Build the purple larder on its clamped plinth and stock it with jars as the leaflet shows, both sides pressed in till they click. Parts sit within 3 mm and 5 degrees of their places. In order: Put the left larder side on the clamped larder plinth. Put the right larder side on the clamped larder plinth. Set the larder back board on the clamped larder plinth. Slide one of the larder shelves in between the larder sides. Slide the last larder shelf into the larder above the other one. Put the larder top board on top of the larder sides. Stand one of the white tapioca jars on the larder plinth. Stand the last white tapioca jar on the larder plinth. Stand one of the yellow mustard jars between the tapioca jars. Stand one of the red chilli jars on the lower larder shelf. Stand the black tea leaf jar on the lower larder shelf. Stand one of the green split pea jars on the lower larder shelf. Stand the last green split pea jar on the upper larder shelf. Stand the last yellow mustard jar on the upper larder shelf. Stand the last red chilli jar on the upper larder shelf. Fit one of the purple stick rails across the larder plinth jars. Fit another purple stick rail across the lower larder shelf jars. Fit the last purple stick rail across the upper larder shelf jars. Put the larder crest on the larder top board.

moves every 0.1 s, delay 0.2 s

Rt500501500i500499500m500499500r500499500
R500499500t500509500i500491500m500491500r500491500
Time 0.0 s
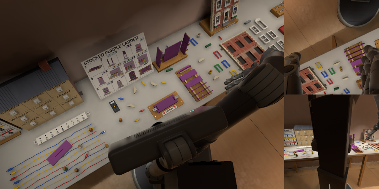C568 R645764368500600500400500500152t500408676i530590678m500590678r470590678e589636311

R500497500t500512500i500488500m500488500r500488500
Rt500511499i500489499m500489499r500489499
Rt500508499i500490499m500490499r500490499
Rt500507500i500489500m500489500r500489500
Rt500507500i500488500m500488500r500488500
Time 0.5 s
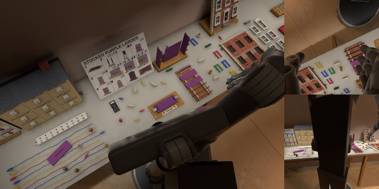C568 R644763368500600500400500500137t500419676i530578678m500578678r470578678e589635311

Rt500507500i500488500m500488500r500488500
Rt500507500i500488500m500488500r500488500
Rt500508499i500488500m500488500r500488500 B500500505
Rt500508499i500488500m500488500r500488500 B499500513
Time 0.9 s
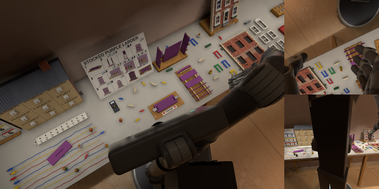C568 R645763368500600500400500500113t500427676i530563678m500563678r470563678e589635311

Rt500509499i500488500m500488500r500488500 B498500521
Rt500510500i500488500m500488500r500488500 B497500529
Rt500511500i500488500m500488500r500488500 B497500537
R499500501t500511500i500488500m500488500r500488500 B496500544
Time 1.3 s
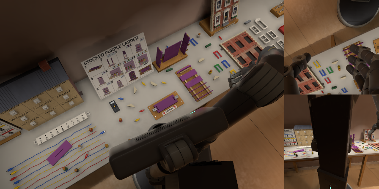C568 R640763371500600500400500495090t500436676i530549678m500549678r470549678e586635312

Rt500511500i500488500m500488500r500488500 B496500551
Rt500512500i500488500m500488500r500488500 B495500557
Rt500512500i500488500m500488500r500488500 B495500562
Rt500512500i500495500m500495500r500495500 B494500568
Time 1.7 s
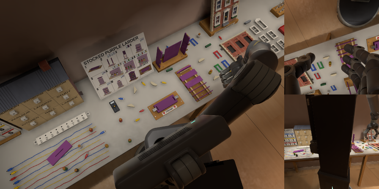C568 R628763380500600500401500483068t500446676i530537678m500537678r470537678e582635314

R499499500t500512500i500495500m500495500r500495500 B494500572
Rt500512500i500498500m500498500r500498500 B494500575
Rt500512500 B493499578
Rt500503499i500497499m500497499r500497499 B493499580
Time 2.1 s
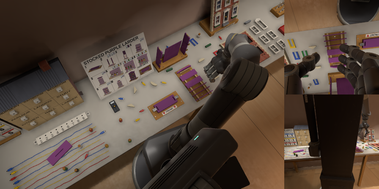C568 R605763390500600500407500463045t500459676i530528678m500528678r470528678e574635316

Rt500512496i500493498m500493498r500493498 B493499580
Rt500502500i500499500m500499500r500499500 B493499580
Rt500511497i500496499m500496499r500496499 B493499580
Rt500499502i500504501m500504501r500504501 B493499579
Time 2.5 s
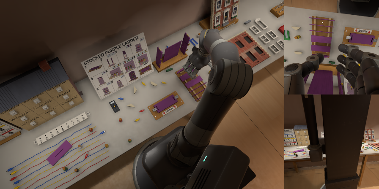C568 R576763395500600500419500442032t500469675i530524677m500524677r470524677e564635316

Rt500503500i500499500m500499500r500499500 B494499575
Rt500497502i500504501m500504501r500504501 B494499572
B494499568
B495500564
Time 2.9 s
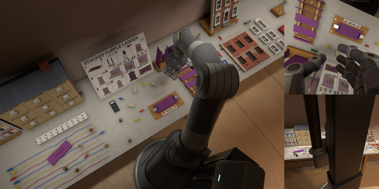C568 R543763393500600500437500422026t500474675i530523677m500523677r470523677e552635313

B495500558
B495500553
R501500500 B496500546
B497500538
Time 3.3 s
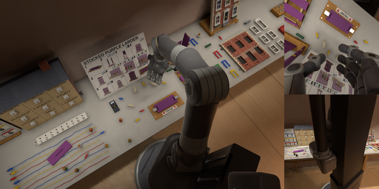C568 R524763387500600500452500412030t500473676i530525678m500525678r470525678e547635311

B498500530
B498500523
R501500500 B499500515
R502500501 B499500507
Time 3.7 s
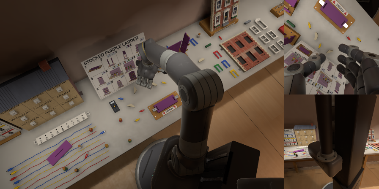C568 R511763381500600500463500407030t500473676i530526678m500526678r470526678e543635308

B496500500
R500500500 B487500495
B477500490
B467500486
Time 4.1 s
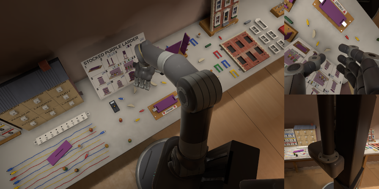C568 R509763379500600500465500406030t500473676i530526678m500526678r470526678e545635306

B457500483
B449501480
B443501477
B439501477
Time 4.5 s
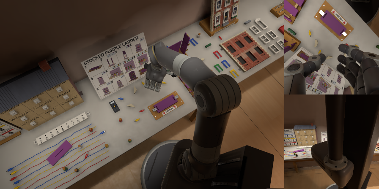C568 R525763376500600500462500407030t500473676i530526678m500526678r470526678e557635303

R500500500 B436501476
B434502475
B434502475
B437501478
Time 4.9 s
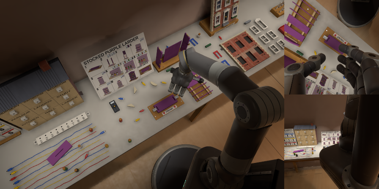C568 R559763369500600500456500410030t500473676i530526678m500526678r470526678e585635293

B441501480
B447501480
B454501483
B463501487
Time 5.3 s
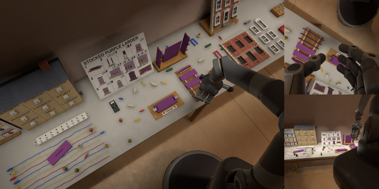C568 R592763358500600500449500414030t500473676i530526678m500526678r470526678e613635281

R498500500 B473500490
B483500495
hold
hold
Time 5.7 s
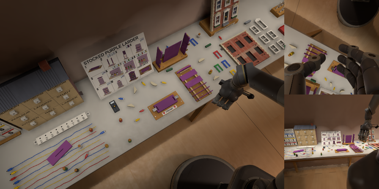C568 R613763350500600500445500416030t500473676i530526678m500526678r470526678e631635271

hold
hold
hold
hold
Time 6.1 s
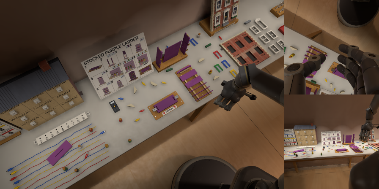C568 R614763350500600500445500416030t500473676i530526678m500526678r470526678e631635271

hold
R498499500501501500500
R497497499503503500500
R493494499505507501500
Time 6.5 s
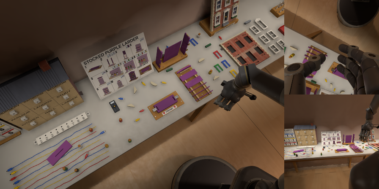C568 R614763350500600500445500416030t500473676i530526678m500526678r470526678e631635271

R490491498508510501500
R486488499511513502500
R483487498513516503500
R483486499514518505500
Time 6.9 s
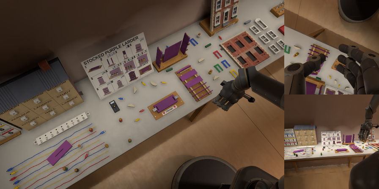C568 R611760350500600508437506422030t500473676i530526678m500526678r470526678e629633266

R483485500514519508500
R484486500513519510500
R485488501512519512500
R485489502511520514500
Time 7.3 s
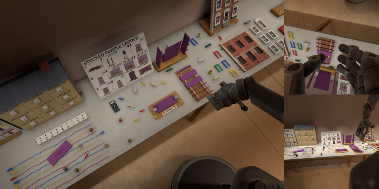C568 R603754350497596529418514445030t500473676i530526678m500526678r470526678e627630253

R485489503510520516500
R486490503510519517500
R487492504509519518500
R487493505507519519500
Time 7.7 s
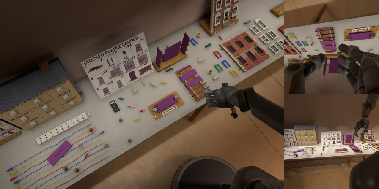C568 R596749352490588547403503474030t500473676i530526678m500526678r470526678e627628244

R488494506505518520500
R491497506503514517500
R493499505502510514500
R493500504502509512500
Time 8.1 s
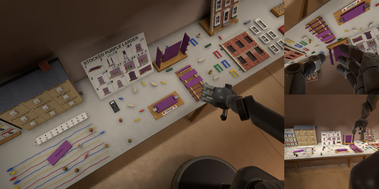C568 R591745354482578561403476502030t500473676i530526678m500526678r470526678e627628240

R493499504502509512500
R493499506501510515500
R492500508500512519500
R491501510499514522500
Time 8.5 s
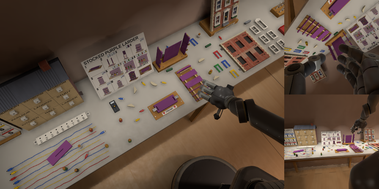C568 R588744356477571566411457516030t500473676i530526678m500526678r470526678e626628241

R490502511499515524500
R489504513498515526500
R490506514497515527500e494505525
R490508516496515527500e494506528
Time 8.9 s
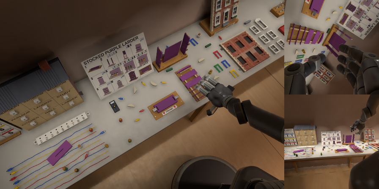C568 R584744361470563571434432533030t500472676i530526678m500526678r470526678e626629247

R488510517495514527500
R490511519494514528500
R490513520493513528500
R488516521493513528500
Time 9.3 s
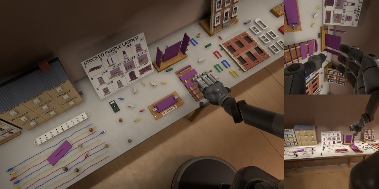C568 R579747368463554576476416548030t500472676i530526678m500526678r470526678e625631260

R487519523493513528500
R486522525492512528500
R484524526492511528500
R483527528492511528500
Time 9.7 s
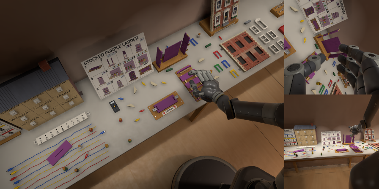C568 R573754378457545579523422557030t500472676i530526678m500526678r470526678e625638278

R481530530492511528500
R478534532493511528500e500549550
R475538535493511528500e482552545
R472540535494510526500e476554539
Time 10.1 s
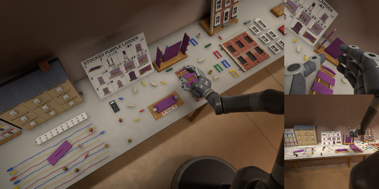C568 R565766390454536581562448558030t500472676i530526678m500526678r470526678e629654300

R471539532496509524500e484559536
R476535528497508520500
R481528523498506515500
R485520516499504510500
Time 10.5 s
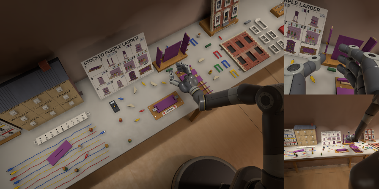C568 R554783406455524586585483550030t500472676i530526678m500526678r470526678e622678318

R490513510500502506500
R495506505500501503500
hold
hold
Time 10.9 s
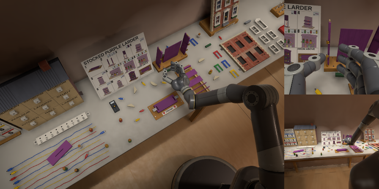C568 R547792414457518588590500544030t500472676i530526678m500526678r470526678e620696325

R500500500
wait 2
R496503505
R491507511
R486513517
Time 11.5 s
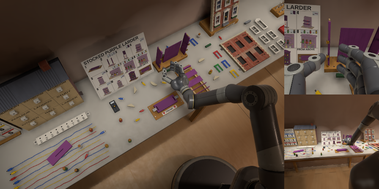C568 R547793415457518588590501544030t500472676i530526678m500526678r470526678e619697325

R484514521501500500500
R486511520
R488507517
R490504515
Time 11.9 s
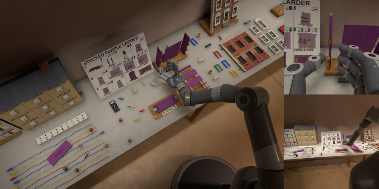C568 R542797422457517589590500544030t500472676i530526678m500526678r470526678e615704327

R491502514
R492501513
R494500511
R497500506
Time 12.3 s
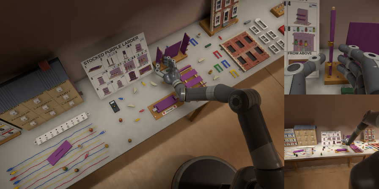C568 R537800429457517589590500544030t500472676i530526678m500526678r470526678e611710327

hold
hold
hold
hold
Rt500505500i500495500m500495500r500495500
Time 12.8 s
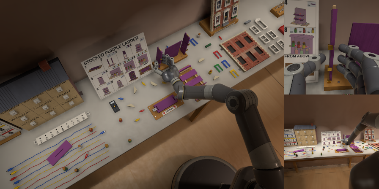C568 R535800433457517589590500544030t500472676i530526678m500526678r470526678e610711327

hold
hold
Rt500505500i500495500m500495500r500495500
Rt500505500i500495500m500495500r500495500
Ri500495500m500495500r500495500
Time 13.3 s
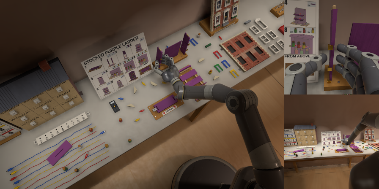C568 R535800432457517589590500544021t500477676i530521678m500521678r470521678e610711327

Rt500505500i500495500m500495500r500495500
Rt500505500i500495500m500495500r500495500
Ri500495500m500495500r500495500
Rt500505500i500495500m500495500r500495500
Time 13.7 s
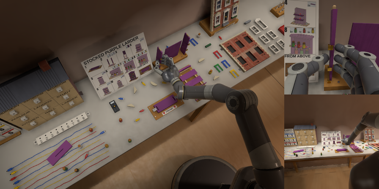C568 R535800432457517589590500544010t500482676i530516678m500515678r470515678e610711327

Rt500505500i500495500m500495500r500495500
Rt500499500i500495500m500499500r500500499
Rt500506497i500497498m500497498r500496498
Rt500517492i500492496m500491496r500491496
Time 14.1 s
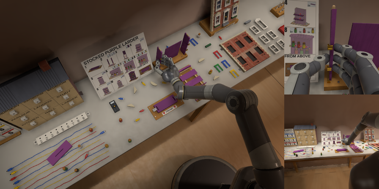C568 R536800432457517589590500544004t500484677i530511679m500512679r470512679e610711327

Rt500528485i500488494m500486494r500485494
Rt500529484i500486493m500485493r500484493
hold
hold
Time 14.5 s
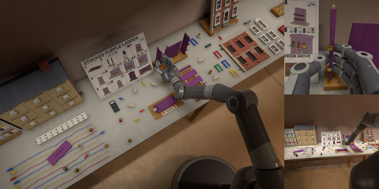C568 R535800433457517589590500544001t500486675i530510678m500511678r470511678e610711327

R500496500
R500490500
R500485500
R500485500
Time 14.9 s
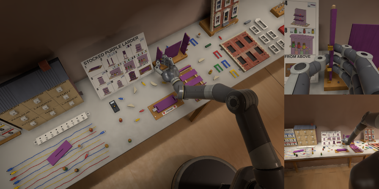C568 R535798433457517589590500544001t500487675i530510677m500510678r470511678e610710327

R500489500
hold
hold
hold
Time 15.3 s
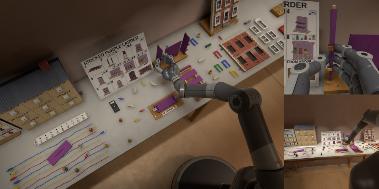C568 R535793433457517589590500544001t500487675i530510677m500510678r470511678e610706326

R503497491
R506494480
R510491467
R513489456
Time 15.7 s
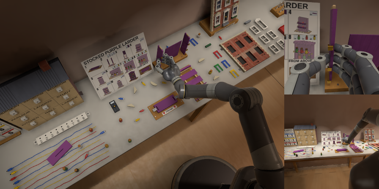C568 R537792428457517589590500544001t500487675i530510677m500510678r470511678e612703326

R515487448e512470493
R515487444e511472492
R510491443e510481494
R505496444
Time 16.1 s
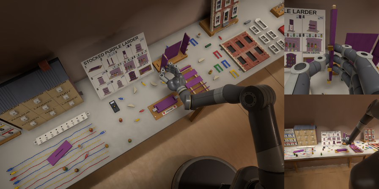C568 R543787406457517589590500544001t500487675i530510677m500510678r470511678e618690323

R499500445
R494505445
R487511445500501500500
R482515446
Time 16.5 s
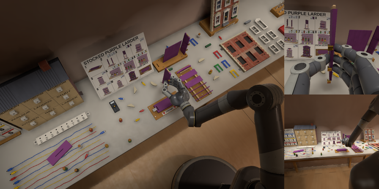C568 R543786384457517588590500544001t500487675i530510677m500510678r470511678e620687322

R480516450
R480516455
R485512466
R490508477
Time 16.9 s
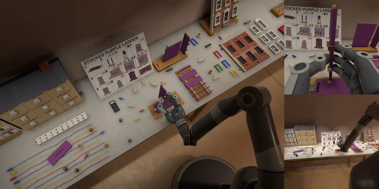C568 R536792362458518589590500543001t500487675i530510677m500510678r470511678e615696324

R496504489
hold
hold
hold
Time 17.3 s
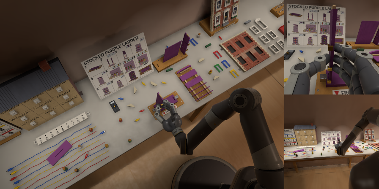C568 R532795353458518589590500543001t500487675i530510677m500510678r470511678e610705326

R500500500
R499502500500501500500
R498504501
R498505500
R500505500
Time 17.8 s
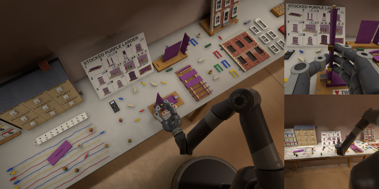C568 R532796353458518589591500542001t500487675i530510677m500510678r470511678e610705326

R501505500
R500505500
hold
hold
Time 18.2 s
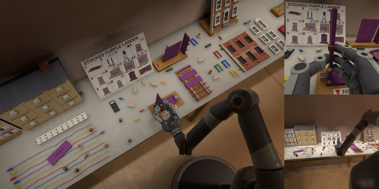C568 R531799353458518589591500542001t500487675i530510677m500510678r470511678e609708326

hold
hold
R500504500
R500508500
R500509500
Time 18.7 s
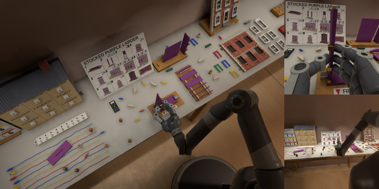C568 R531799354458518589591500542001t500487675i530510677m500510678r470511678e609709327

R501510500
R501510500
hold
R501506500
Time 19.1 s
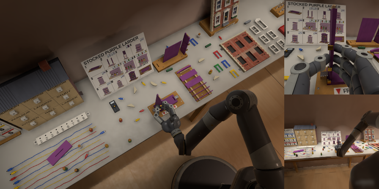C568 R531800353458516589591500542000t500487675i530510677m500510677r470511678e609711327

R501503500
R500500500
R500498500
hold
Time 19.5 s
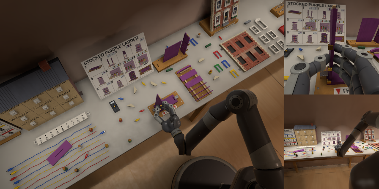C568 R531800353458517589591500542001t500487675i530510677m500510678r470511678e609710327

hold
Rt500514493i500492497m500492497r500492497
Rt500499500i500499500m500499500r500499500
Rt500498500i500501500m500501500r500501500
Rt500498500i500503500m500503500r500503500
Rt500497500i500504500m500504500r500504500
Rt500493500i500509500m500509500r500509500
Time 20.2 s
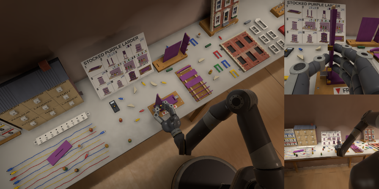C568 R531800353459518589591500542004t500484675i530511678m500511678r470512678e609709327

Rt500492500
Rt500495500i500507500
R501500500
hold
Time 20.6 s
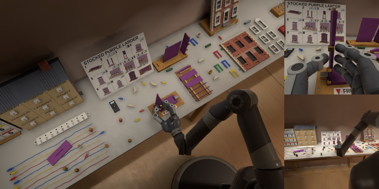C568 R531800354458517589591500542016t500479675i530518678m500519678r470519678e609709327

R502500497t500499500
R506500491
R510500484
R513500478
